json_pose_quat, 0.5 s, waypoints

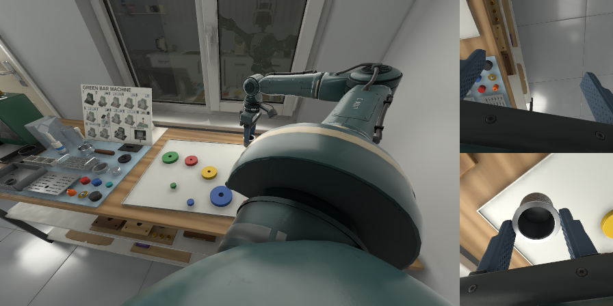R 274 -589 150, 0 0 -100, -2 100 0, 51. L 480 31 352, 0 0 -100, 0 100 0, 110. Base. Head -60 40. Camera 72 -74 517, 38 -66 -64, -87 -50 0
{"right": {"position": [0.274, -0.589, 0.150], "rotation": [0.002, -0.012, 1.000, 0.000], "gripper": 0.051}, "left": {"position": [0.480, 0.031, 0.352], "rotation": [0.000, 0.000, 1.000, -0.001], "gripper": 0.110}, "base": [0.000, 0.000, 0.000], "head": [-1.046, 0.699]}

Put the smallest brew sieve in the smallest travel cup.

{"right": {"position": [0.195, -0.750, 0.161], "rotation": [-0.001, 0.053, 0.999, -0.004], "gripper": 0.041}}
